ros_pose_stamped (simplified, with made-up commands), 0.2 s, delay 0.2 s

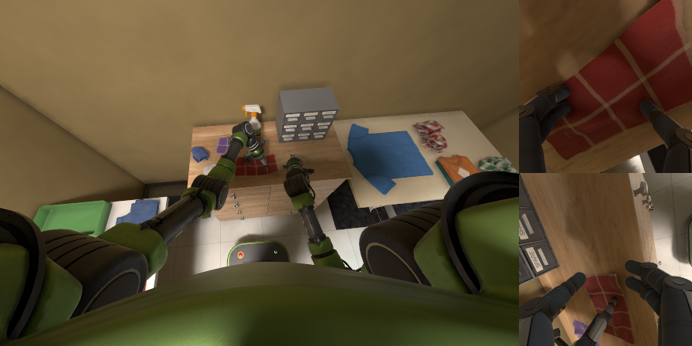R 488 -188 268, 43 -8 -90, -88 16 -44, 50, tips 0 -34 146, 12 33 147, -12 33 147. L 581 -26 179, -1 0 -100, -63 -77 1, 90, tips 0 54 145, 12 -53 147, -12 -53 147. Base. Camera 97 -6 1015, 45 -3 -89, -8 -100 0
right_pose: {position: {x: 0.4884, y: -0.1880, z: 0.2676}, orientation: {x: -0.623, y: 0.749, z: -0.174, w: 0.146}}
right_gripper: {position: 0.0496}
right_thumb: {thumb_x: 0.0000, thumb_y: -0.0338, thumb_z: 0.1457}
right_index: {index_x: 0.0115, index_y: 0.0331, index_z: 0.1470}
right_middle: {middle_x: -0.0115, middle_y: 0.0327, middle_z: 0.1468}
left_pose: {position: {x: 0.5807, y: -0.0265, z: 0.1792}, orientation: {x: 0.942, y: -0.337, z: -0.002, w: 0.002}}
left_gripper: {position: 0.0896}
left_thumb: {thumb_x: 0.0000, thumb_y: 0.0538, thumb_z: 0.1453}
left_index: {index_x: 0.0115, index_y: -0.0530, index_z: 0.1469}
left_middle: {middle_x: -0.0115, middle_y: -0.0527, middle_z: 0.1465}
base: {forward: 0.0000, left: 0.0000, turn_left: 0.000}

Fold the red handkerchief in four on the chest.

right_pose: {position: {x: 0.4881, y: -0.1875, z: 0.2676}, orientation: {x: -0.623, y: 0.749, z: -0.173, w: 0.146}}
right_gripper: {position: 0.0497}
right_thumb: {thumb_x: 0.0000, thumb_y: -0.0338, thumb_z: 0.1456}
right_index: {index_x: 0.0115, index_y: 0.0333, index_z: 0.1469}
right_middle: {middle_x: -0.0115, middle_y: 0.0328, middle_z: 0.1467}
left_pose: {position: {x: 0.5806, y: -0.0269, z: 0.1762}, orientation: {x: 0.942, y: -0.336, z: -0.001, w: 0.002}}
left_gripper: {position: 0.0901}
left_thumb: {thumb_x: 0.0000, thumb_y: 0.0543, thumb_z: 0.1460}
left_index: {index_x: 0.0115, index_y: -0.0534, index_z: 0.1469}
left_middle: {middle_x: -0.0115, middle_y: -0.0526, middle_z: 0.1471}
base: {forward: 0.0001, left: 0.0000, turn_left: 0.000}
